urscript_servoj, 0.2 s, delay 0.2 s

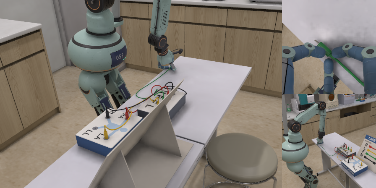R joints -4 53 130 110 35 -18, 301 163 736, 1 55 -84, 0 -84 -55, 14, tips 0 -16 133, 12 7 133, -13 7 132. Torso joints 290. Base. Camera 967 -1180 1417, -48 73 -49, 85 52 -6
servoj([-0.0743, 0.9202, 2.2727, 1.9194, 0.6101, -0.3191])
rq_move(230)
set_thumb([0.000, -0.016, 0.133])
set_index([0.012, 0.007, 0.133])
set_middle([-0.013, 0.007, 0.132])
set_torso([0.290])
set_base([0.000, 0.000, 0.0000])

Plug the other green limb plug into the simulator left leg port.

servoj([-0.0764, 0.9335, 2.2640, 1.9286, 0.6096, -0.3258])
rq_move(238)
set_thumb([0.000, -0.017, 0.132])
set_index([0.011, 0.006, 0.132])
set_middle([-0.007, 0.004, 0.133])
